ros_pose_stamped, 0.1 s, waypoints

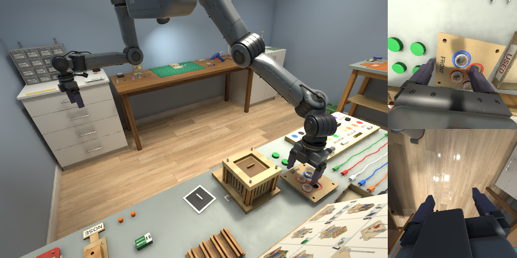R 393 -314 173, 0 0 -100, 0 -100 0, 94. L 50 740 32, 0 0 -100, 35 94 0, 84. Base. Camera 664 773 565, -62 -57 -54, -65 76 -5
right_pose: {position: {x: 0.3926, y: -0.3138, z: 0.1734}, orientation: {x: 1.000, y: 0.000, z: 0.000, w: 0.000}}
right_gripper: {position: 0.0940}
left_pose: {position: {x: 0.0496, y: 0.7399, z: 0.0316}, orientation: {x: 0.176, y: 0.984, z: -0.001, w: 0.001}}
left_gripper: {position: 0.0842}
base: {forward: 0.0000, left: 0.0000, turn_left: 0.000}

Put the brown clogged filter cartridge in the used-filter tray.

right_pose: {position: {x: 0.3926, y: -0.3139, z: 0.1744}, orientation: {x: 1.000, y: 0.000, z: 0.000, w: 0.000}}
left_pose: {position: {x: 0.0505, y: 0.7395, z: 0.0516}, orientation: {x: 0.176, y: 0.984, z: 0.000, w: 0.002}}
base: {forward: -0.0002, left: -0.0001, turn_left: -0.001}
